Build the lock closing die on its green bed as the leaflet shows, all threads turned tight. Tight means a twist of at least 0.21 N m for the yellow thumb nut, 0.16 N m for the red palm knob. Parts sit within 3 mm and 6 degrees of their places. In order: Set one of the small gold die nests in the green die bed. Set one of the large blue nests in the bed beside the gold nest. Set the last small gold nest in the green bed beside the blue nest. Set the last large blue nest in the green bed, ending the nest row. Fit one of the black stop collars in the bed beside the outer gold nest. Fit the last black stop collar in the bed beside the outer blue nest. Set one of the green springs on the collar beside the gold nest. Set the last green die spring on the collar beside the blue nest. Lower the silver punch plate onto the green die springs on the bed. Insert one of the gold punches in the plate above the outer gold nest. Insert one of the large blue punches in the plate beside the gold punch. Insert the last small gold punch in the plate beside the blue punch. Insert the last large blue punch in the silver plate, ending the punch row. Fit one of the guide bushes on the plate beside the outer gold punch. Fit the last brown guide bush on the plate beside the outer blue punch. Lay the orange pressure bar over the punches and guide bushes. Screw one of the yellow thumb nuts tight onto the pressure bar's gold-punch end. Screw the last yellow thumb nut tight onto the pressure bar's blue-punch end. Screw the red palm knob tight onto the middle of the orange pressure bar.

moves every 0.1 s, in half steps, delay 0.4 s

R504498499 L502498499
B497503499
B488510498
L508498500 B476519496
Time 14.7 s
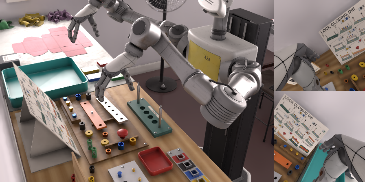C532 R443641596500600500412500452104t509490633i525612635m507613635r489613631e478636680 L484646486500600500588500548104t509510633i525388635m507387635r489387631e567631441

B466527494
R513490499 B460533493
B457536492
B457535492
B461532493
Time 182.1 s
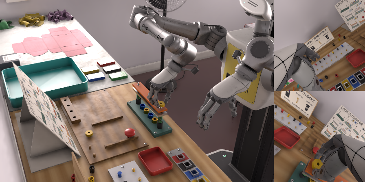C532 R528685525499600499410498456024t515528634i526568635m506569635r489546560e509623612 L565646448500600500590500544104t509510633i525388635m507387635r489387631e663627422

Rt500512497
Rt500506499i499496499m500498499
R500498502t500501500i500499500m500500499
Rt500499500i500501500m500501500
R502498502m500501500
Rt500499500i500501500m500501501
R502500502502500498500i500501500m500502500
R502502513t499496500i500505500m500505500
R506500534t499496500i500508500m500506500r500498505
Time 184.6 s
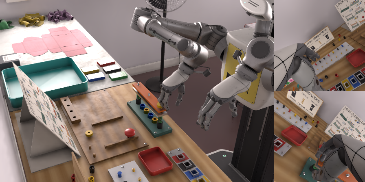C532 R538686521500600501410500457036t514523634i525577635m507576635r489544571e510622602 L565646448500600500590500544104t509510633i525388635m507387635r489387631e663627422

R491500545m498495499
R508500544m499496499
R526500536i498491499m500497499
R541498518i499488498m500498499
R546498495i500487498
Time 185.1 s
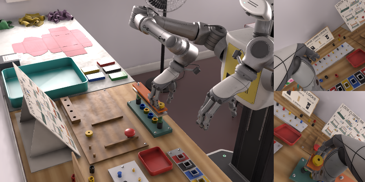C532 R530686528500600500410500456043t514523634i527583636m508583637r489544571e509623614 L565646448500600500590500544104t509510633i525388635m507387635r489387631e663627422

R540498473
R530500461
R520500459i501503501
R508502457i500504501
R492504456i500504501m502507503
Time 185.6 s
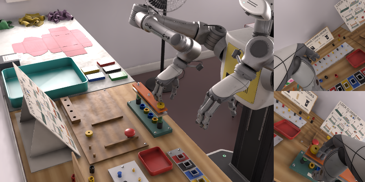C532 R534686535500600500410500457039t514523634i523578635m507578635r489544571e509622615 L565646449500600500590500544104t509510633i525388635m507387635r489387631e663627422

R475504469m502508503
R461502490m501509503
R461498513m500503501
R469498533m499500500
R477498544
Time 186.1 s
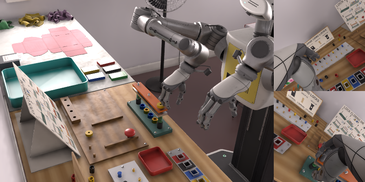C532 R540685524500600500410500457034t514523634i525576635m506572633r489544571e510622602 L565646448500600500590500544104t509510633i525388635m507387635r489387631e663627422

R483498546m498495499
R491500545m499494498
R508500544i499494499
R528498536i499492499
R541498518i499489498
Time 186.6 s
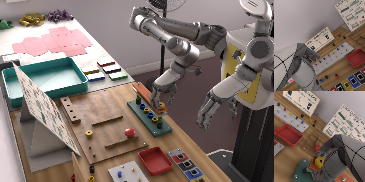C532 R531686526500600500410500456041t514523634i526579636m508583637r489544571e509623611 L565646448500600500590500544104t509510633i525388635m507387635r489387631e663627422

R546498495i500488498m500501500
R540498473i501491499
R532498461e506494446
R521500457i501502501e508496447
R510502457i501504501
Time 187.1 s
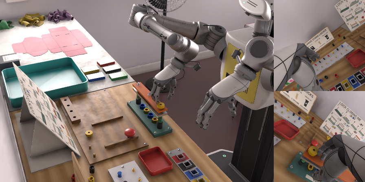C532 R533686535500600500410500457040t514523634i524582636m507577635r489544571e509623617 L565646449500600500590500544104t509510633i525388635m507387635r489387631e663627422

R492504458m502506503
R475504469i500503500m502508503
R463502491m501508503
R461500513m500506502
R469498533
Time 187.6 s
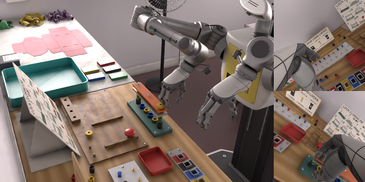C532 R540685525500600500410500457034t514523634i526575635m506572633r489544571e510621604 L565646448500600500590500544104t509510633i525388635m507387635r489387631e663627422

R478498542
R483498546m499497499
R491498545m499496499
R508500544i499494500m499496499
R528500536i498492500
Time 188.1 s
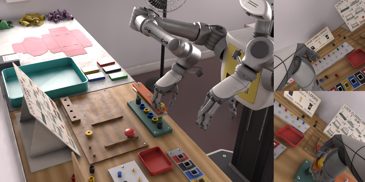C532 R532686523500600500410500456040t514524634i526577635m508582637r489544571e509623608 L565646448500600500590500544104t509510633i525388635m507387635r489387631e663627422

R541498518i499490499m500498499
R546498495i499487499
R540500473
R532500459i501497499
R523500456i502502500
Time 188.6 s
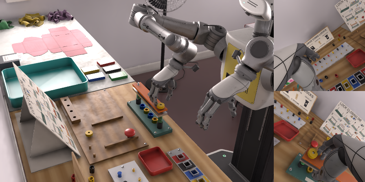C532 R531686534500600500410500457043t514523634i525586636m507579636r489544571e509622618 L565646448500600500590500544104t509510633i525388635m507387635r489387631e663627422

R511502453i501504500
R493502450i501505501m501507502
R475502459m501508503
R455500481m500504501
R447498508m500499500
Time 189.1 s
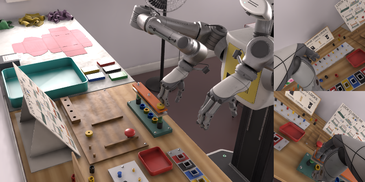C532 R540686529500600500410500457033t514523634i524572635m506573634r489544571e510621606 L565646448500600500590500544104t509510633i525388635m507387635r489387631e663627422

R455500534
R470500537
R488498522
hold
hold
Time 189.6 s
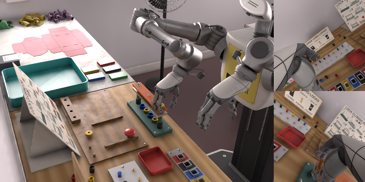C532 R532686520500600501410501457039t514523634i526578636m507579636r489544571e509623605 L565646448500600500590500544104t509510633i525388635m507387635r489387631e663627422

hold
Rt501504500i500496500m500496500
Rt501506500i500494500m500494500
Ri500494500
Rt501505500i500494500m500494500
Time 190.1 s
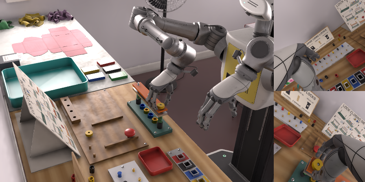C532 R528687525500600500410500456038t514523634i526578636m507578636r489544571e509624611 L565646448500600500590500544104t509510633i525388635m507387635r489387631e664627422

Rt500500499i500494500m500494500
Rt500499500i500494500m500494500
Rt501507499i499497499m500497499
Rt502523494i498492497m499492496r500500498
Rt504535488i498486495m499486493r500500497
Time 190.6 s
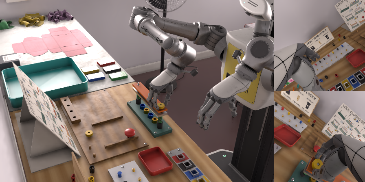C532 R528686525500600500410500456027t515528635i526571636m507572636r489544571e509624611 L565646448500600500590500544104t509510633i525388635m507387635r489387631e663627422

Rt505538484i498483493m499483491r500500497
R500500502500518500500t504537485i497481493m499482492r500500497
R500498502500552500500t504533487i497483494m500484493r500500497
R500498502500566500500t504537485i496482493m500483492r500500497e515486432
R500498500500552502500t504537485r500500497e516476448
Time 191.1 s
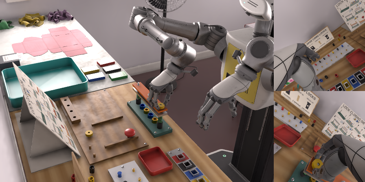C532 R528687525500600500410500456023t515529634i526568636m506569635r489544570e509624611 L565646448500600500590500544104t509510633i525388635m507387635r489387631e663627422

R502498500500536502500t504537485r500501497e517472463
R502498502500530500500t504537485r500501497e518472469
R502498500500530500500t504537485r500501497e518472471
R502498500500530500500t504537485r500501498e518474471
R502498500500540500500t504537485e525466464
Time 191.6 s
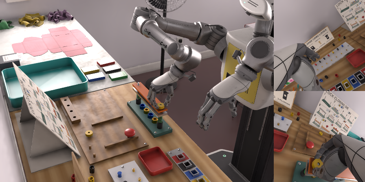C532 R528687525500600500400500494022t515530634i526568635m507569635r489544565e511621600 L565646448500600500590500544104t509510633i525388635m507387635r489387631e663626422

R502500500500562500500t504537485r500502499e541450447
R502498500502580500500t504537485e553442437
R502498500502588500500t504536485e551456438
R502498500500590500500t504536485e539478448
R500498500498588500500t503536485e524496460
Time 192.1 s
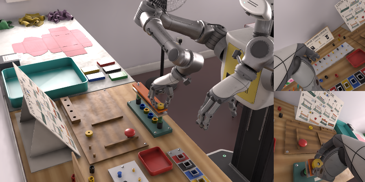C532 R528687525500600500403500525022t515530634i526568635m507569635r489545561e516612592 L565646448500600500590500544104t509510633i525388635m507387635r489387631e663627422

R500498500498588500500t503535486i497480493m499481492e514504468
R500498500500588500500t503535486
R502498500500588500500t503535486
R500498500498588500500t503535485e481530502
R500498500498590500500t503534486
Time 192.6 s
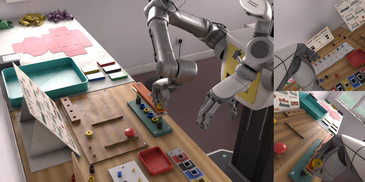C532 R528687525500600500451500587022t515531634i526569635m507570635r489547560e528602578 L565646448500600500590500544104t509510633i525388635m507387635r489387631e663627422

R502498500498590500500t503534486m499480491
R500498500498590498500t503534486e474520532
R500498502498590500500t503535486i495479492
R500498502498578500500t503534486m498481491e470518547
R500498502498556500500t503535485
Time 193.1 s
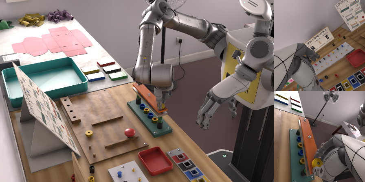C532 R528687525499600501532499595022t515532634i528569636m507570636r489547560e525608577 L565646448500600500590500544104t509510633i525388635m507387635r489387631e663626422

R497498504498540500500t503535485
R502498502500486500500t504535485
Rt504535485
Rt504536485
Rt504535486
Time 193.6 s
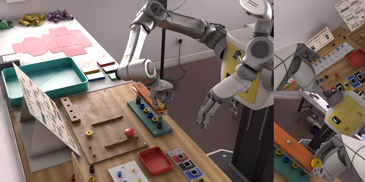C532 R528687525500600501586500552022t515531634i528569636m508569636r489547560e518611587 L565646448500600500590500544104t509510633i525388635m507387635r489387631e664626422

Rt504535485
R502498502498508500500t504535485
R502498502500522500500t504535485
R500498502500532500500t504535485
R502498502498534500500t504536485e494496521
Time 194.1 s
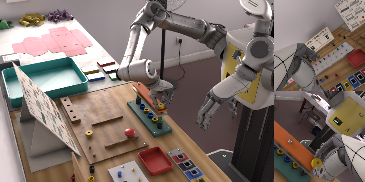C532 R528687525499600502582499557021t515531634i528569636m507569635r489547560e519612586 L565646448500600500590500544104t509510633i525388635m507387635r489387631e663626422

R502498502498534502500t504536485
R502498500498536502500t504535486i495482493
R502498498498530500500t504536485
R502498498498516500500t504535485m498480491
Rt505536485
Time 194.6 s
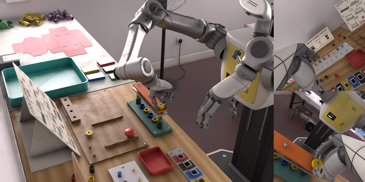C532 R528687525500600502591500540021t515531634i528567635m508570636r489547560e518611590 L565646448500600500590500544104t509510633i525388635m507387635r489387631e664626422

Rt505535486
R503498496500502500500t505535486
Rt505535486
Rt505535486i496485494
R503498494498510502500t505535486
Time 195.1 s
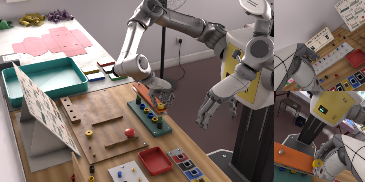C532 R528687526499600501597500523020t515531634i527565635m508570636r489547560e516610595 L565646448500600500590500544104t509510633i525388635m507387635r489387631e664626422

R503498494498524502500t505535486
R503498496500536500500t505535486
R501498494500540500500t505535486
R501498494498534502500t505536485m498478490
R502498492498520502500t505535485
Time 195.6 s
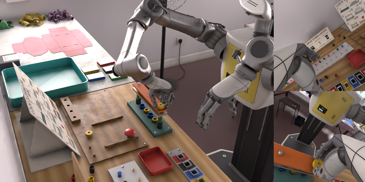C532 R528687526499600501598501519020t515531634i527565635m508571636r489547560e516610595 L565646448500600500590500544104t509510633i525388635m507387635r489387631e664626422

R502498492t505535485
Rt505536485
Rt505536485
R502498500500500500500t505535485
Rt505536485
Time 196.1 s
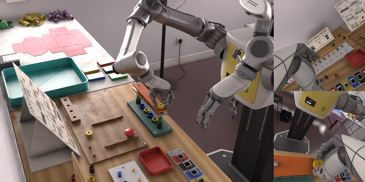C532 R528687526499600502600501496021t515531634i527564635m508572636r489547560e515609601 L565645449500600500590500544104t509510633i525388635m507387635r489387631e664626422

Rt505536485
Rt505536485
R502498502500500500500t505536485
Rt505536485i497487495
Rt505536485
Rt505536485
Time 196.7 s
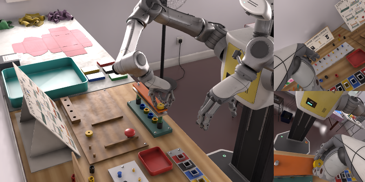C532 R528687526500600502600500498020t515531634i526564635m508571636r489547560e515609601 L565646448500600500590500544104t509510633i525388635m507387635r489387631e664626422

Rt505536485
R502498500500506500500t502521493i498493497m499487495
R501498494498510502500t500502500i500499500m500499500
R502498492498512502500t500499500i500501500m500501500
R501498494498510502500
Rt500500499i499500499
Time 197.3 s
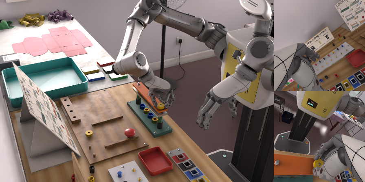C532 R528687526500600503600500499020t515531634i527564635m507571636r489547560e515609601 L565646448500600500590500544104t509510633i525388635m507387635r489387631e664626422

R501498496498504500500i499500500m500501500
Rt499497500i499503500m500504500
Rt499494500i500510500m500507500r500498505
R500498498500502502500t499492500i498515499m499508499r500497507
Rt499495500i497513499m499505499r500497507
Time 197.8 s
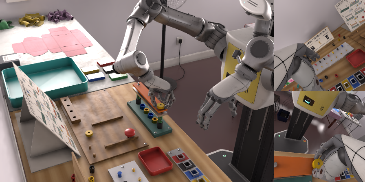C532 R528687526499600502600501493026t515528634i528567635m508573636r489547560e515609602 L565646448500600500590500544104t509510633i525388635m507387635r489387631e664626422

Ri498505500m499501499r500499506
Ri499499501m500499500
Rr500500503
R501500506
hold
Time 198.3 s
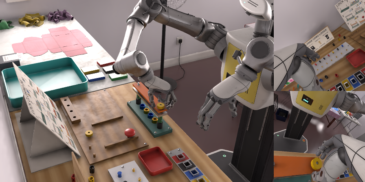C532 R528687524499600501600501491045t514521634i525582634m507582635r489544567e515609602 L565646448500600500590500544104t509510633i525388635m507387635r489387631e664626422

hold
hold
R499476504t500499500i500501500m500501500
R495456503500492500500
R478458500500466500500
R458476496500438500500
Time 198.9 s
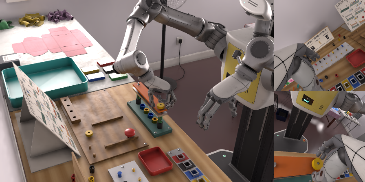C532 R528687525499600501600501491043t514521634i525580636m507580635r489543571e515609602 L565646448500600500590500544104t509510633i525388635m507387635r489387631e664626422

R446498494500422500500
R442514493502416500500e516534409
R442518493502414500500e521530410
R444516493502414502500
R444518493502414502500
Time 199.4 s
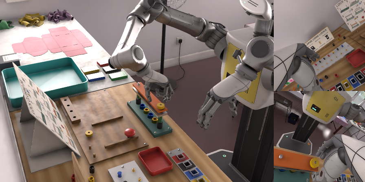C532 R523679525499600500599501516045t514520634i525581636m507581635r489543571e517609597 L565646448500600500590500544104t509510633i525388635m507387635r489387631e664626422

R444520493502414502500
R442520495502414502500
R442518495502414502500
R442518493502412502500
R442518493500412502500e511484494
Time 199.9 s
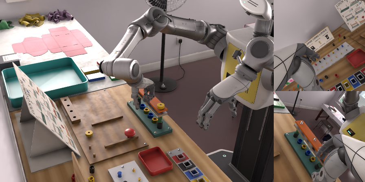C532 R508683523500600500563501577045t514520634i525581636m507581635r489543571e521616577 L565646448500600500590500544104t509510633i525388635m507387635r489387631e664626422

R442518495500414502500e507478507
R442516495500414502500
R442516495500412502500
R442518495500412502500
R442518493500414502500
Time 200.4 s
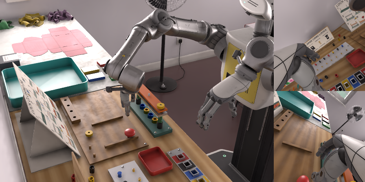C532 R490689520501600500479500598045t514520634i525581636m507581635r489543571e525615572 L565646448500600500590500544104t509510633i525388635m507387635r489387631e663626422

R442518493498414502500
R442518493498414502500
R442518495498412502500
R442518495498412500500
R444520495498416500500
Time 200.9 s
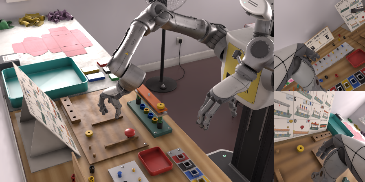C532 R474694518500600501415500552045t514520634i525581636m507581635r489543571e521611581 L565646448500600500590500544104t509510633i525388635m507387635r489387631e663626422

R448528496498424502500
R456534498498436502500
R474538499496460501500
R489536502496482501500
R500526502
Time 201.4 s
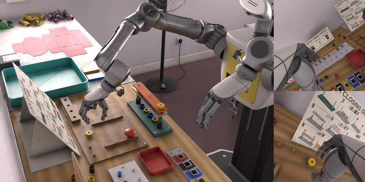C532 R458699515501600502403501474045t514520634i525581636m507581635r489543571e512618598 L565646448500600500590500544104t509510633i525388635m507387635r489387631e664626422

R502516502
hold
hold
hold
hold
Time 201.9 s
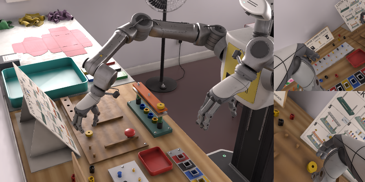C532 R452708515500600501417500444045t514520634i525581636m507581635r489543571e507631604 L565646448500600500590500544104t509510633i525388635m507387635r489387631e664626422

hold
R502498500
hold
R502498500
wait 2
R502510502t500502500i500498500m500498500
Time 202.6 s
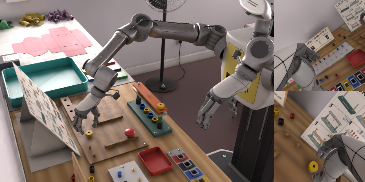C532 R452709514500600500417500444045t514520634i525581636m507581635r489543571e507632604 L565646448500600500590500544104t509510633i525388635m507387635r489387631e664626422

R502520502t501505500i500495500m500495500
R502522502
R501518504t501504500i500495500m500495500e498514489
R501512504t501504500i500495500m500495500e500510492
R502504502i500495500m500495500e500508492
R502500502t501503500i500495500m500495500e499508494
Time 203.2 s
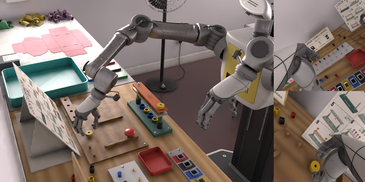C532 R452712514500600500417500444042t514522634i525579636m507579635r489543571e507633604 L565646448500600500590500544104t509510633i525388635m507387635r489387631e664626422

Rt501504500i500495500m500495500e499508496
Ri500495500m500495500
Rt500499500i500499500m500498500
R502496502t500505499i500497499m500498499
R505478505t501512497i500495498m500497498r500500497
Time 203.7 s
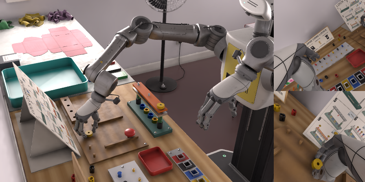C532 R452715514500600500417500444028t515527634i525571636m507572635r489543571e507634603 L565646448500600500590500544104t509510633i525388635m507387635r489387631e664626422

R510456512t502516496i499493498m500495497
R530448534500496500500t501515496r500500497
R554450559500494498500t501514497i499492498m500493498r500500497
R565452574500492498500t501514497r500500497
R568454578500492498500t501514497r500500497e517444583
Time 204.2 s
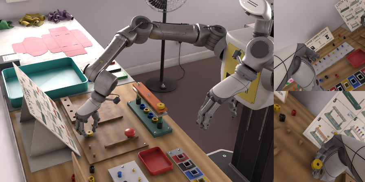C532 R452714514500600501417500444025t515528634i526569636m507569635r489544571e507633603 L565646448500600500590500544104t509510633i525388635m507387635r489387631e664626422

R568458578500492498500t501514497m499494498r500501497
R571458577500492498500t501514497r500501497
R571456577502492498500t501514497r500501497
R570456579502492498500t501514497
R570458579500492498500t501514496r500501498
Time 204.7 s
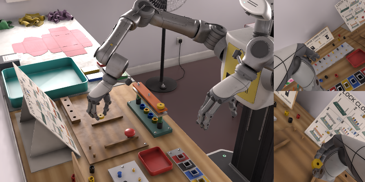C532 R465700529499600500420499440023t515529634i526569636m507568635r489544565e510618622 L565646448500600500590500544104t509510633i525388635m507387635r489387631e664626422

R571458577501492496500t501514496e540480587
R571456577503490496500t501514496r500501499e544482586
R569458576502492498500t501514497r499501499e546492586
R562462569500492498500t501514497e546500580
R556470560t501514497
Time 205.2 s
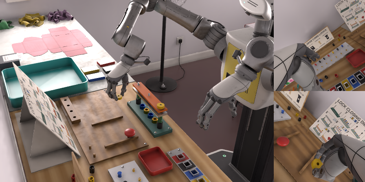C532 R484689550499600499424499435023t515529634i526569636m506568635r489545561e519608647 L565646448500600500590500544104t509510633i525388635m507387635r489387631e664626422

R539488542502496498500t501514496
R524506525502496498500t501514496
R512514512t501514496
R505512505t501514497
R502506502500500498500t501514497
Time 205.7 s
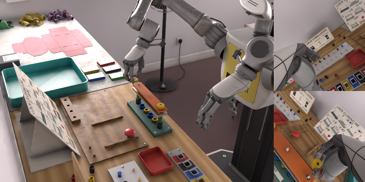C532 R502679569499600499429499429023t515529634i526569636m506568635r488546560e532606670 L565646448500600500590500544104t509510633i525388635m507387635r489387631e664626422

Rt501514497
Rt501514496
Rt501514496
Rt501514496
R502500500t501514496i498491497
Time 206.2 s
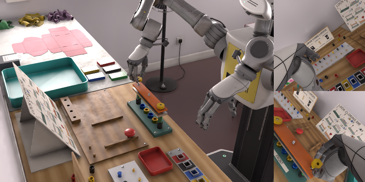C532 R505681572500600500430500428023t515529634i526569636m506568635r488546560e534608674 L565646448500600500590500544104t509510633i525388635m507387635r489387631e663626422

R502504502500500502500t501514497
R502504502t501514497
R502504502t501514497
R502506500t501515496i499492498
R502506500t501515496
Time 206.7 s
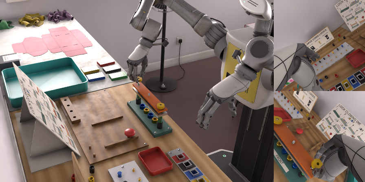C532 R505681572500600500430500428023t515529634i526569636m506568635r488546560e534608674 L565646448500600500590500544104t509510633i525388635m507387635r489387631e664626422

R502506500t501515496
R502508502t501514496
R502508502t501514496
R502508500t501514496
R502504500t501514496
